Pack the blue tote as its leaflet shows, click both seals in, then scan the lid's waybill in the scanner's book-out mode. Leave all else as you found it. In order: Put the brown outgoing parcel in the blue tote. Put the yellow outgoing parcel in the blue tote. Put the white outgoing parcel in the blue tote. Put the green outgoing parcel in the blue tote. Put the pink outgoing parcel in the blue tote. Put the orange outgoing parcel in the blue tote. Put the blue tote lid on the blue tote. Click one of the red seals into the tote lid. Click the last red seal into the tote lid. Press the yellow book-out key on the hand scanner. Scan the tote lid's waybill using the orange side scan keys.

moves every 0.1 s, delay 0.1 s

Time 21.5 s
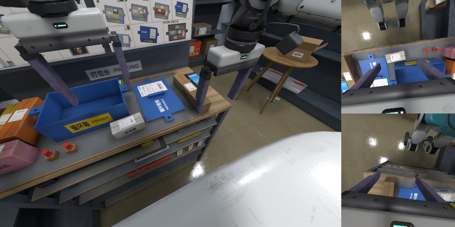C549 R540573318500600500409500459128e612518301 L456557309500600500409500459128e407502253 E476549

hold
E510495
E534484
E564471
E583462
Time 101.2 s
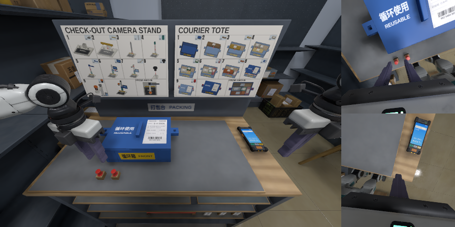C538 R597592304500600500600500510000e636532240 L433605303500600500597500475044e372542258 E500538

L495517494
hold
hold
hold
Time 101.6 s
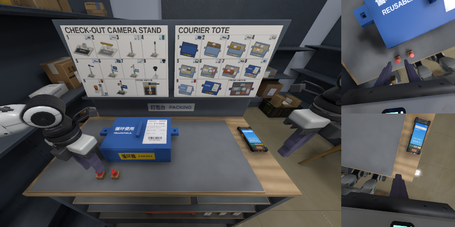C538 R597592304500600500600500510000e636532240 L431611301500600500596500473044e371544256 E500538

L500510500
L500520500
L500524500
L500521501
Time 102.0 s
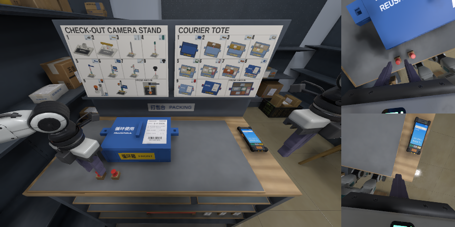C538 R597592304500600500600500510000e636531240 L431618301500600500596500473044e371546256 E500538

L500512500
hold
L500500500
L500500500500500500460
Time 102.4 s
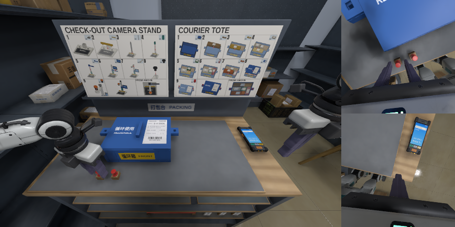C538 R597592304500600500600500510000e636532240 L431621301500600500596500474044e371547257 E500538

L500500500500500500460
L500500500500500500460
hold
L500500500500500500462
hold
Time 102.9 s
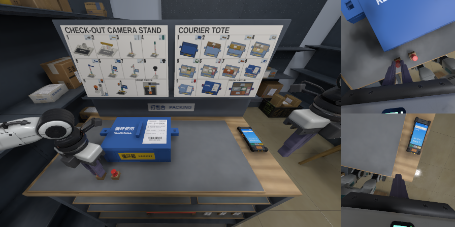C538 R597592304500600500600500510000e636532240 L431621301500600500596500473016e371547257 E500538

hold
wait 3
L500487500
L500473501
L499464506500497500500
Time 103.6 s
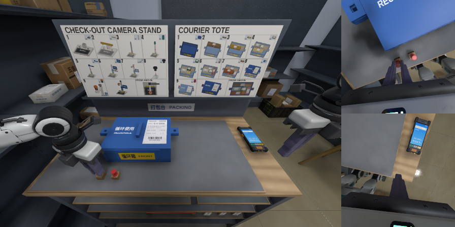C538 R597592304500600500600500510000e636531240 L431616301500600500596500473016e371545256 E500538

L498460512499495500500e503485506
L497458518499493500500
L496459523499491500500
L496465529500489500500
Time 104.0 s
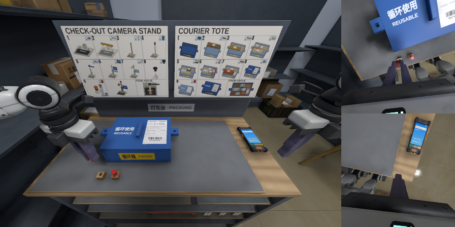C538 R597593304500600500600500510000e636532240 L430598309501600499599499484016e373540260 E500538

L495474535500488501500
L494485540500485501500
L494494543501483501500
L494499546501483500500e518494522
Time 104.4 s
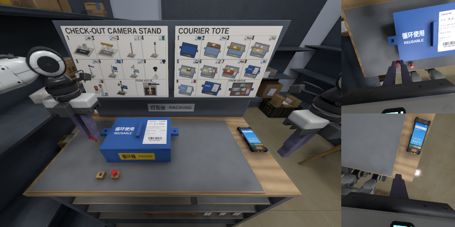C538 R597593304500600500600500510000e636532240 L428590326500600499600500507016e380537270 E500538

L494503545502484500500
L495508535502488501500
L496513521501493501500
L498509510
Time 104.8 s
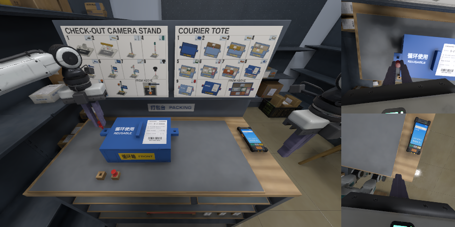C538 R597593304500600500600500510000e636532240 L426593341500600499597500525016e387536278 E500538

L499503503501499500500
L500501500
hold
hold
